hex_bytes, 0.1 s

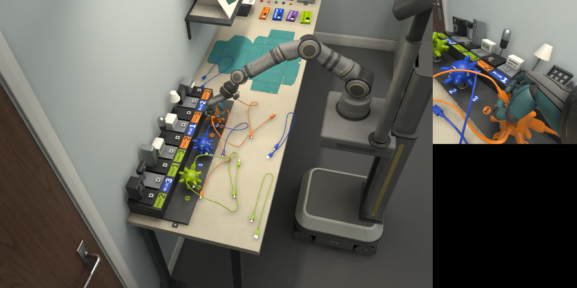R -107 1392 1311, -9 89 -45, -100 -7 5, 10, tips 17 23 90, 14 56 91, 5 36 57. Base. Camera 1491, -5 77 64, 100 7 0

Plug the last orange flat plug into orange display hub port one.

8178008038157AE823DD0800800800800800800800809810800800800
